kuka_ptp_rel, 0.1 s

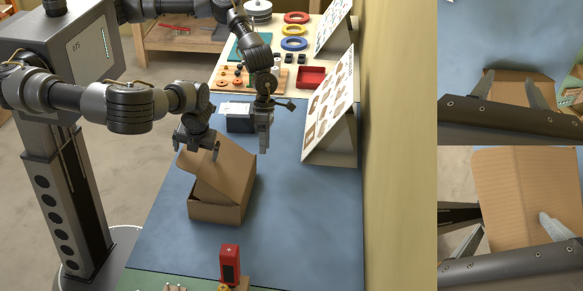R joints 97 15 -113 103 -50 16 -95, 448 -29 184, -23 32 -92, 97 10 -20, 110. L joints 93 18 -120 76 -40 15 -20, 629 105 137, 10 -37 -92, 9 -92 38, 60. Torso joints 816. Base. Camera 939 -1106 1103, -29 74 -61, 95 32 -6

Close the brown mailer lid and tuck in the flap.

R: PTP_REL {A1 -0.04, A2 0.04, A3 -0.03, A4 0.03, A5 0.02, A6 -0.06, A7 -0.03}
L: PTP_REL {A1 -1.84, A2 -3.17, A3 0.21, A4 -3.77, A5 0.36, A6 0.77, A7 0.17}
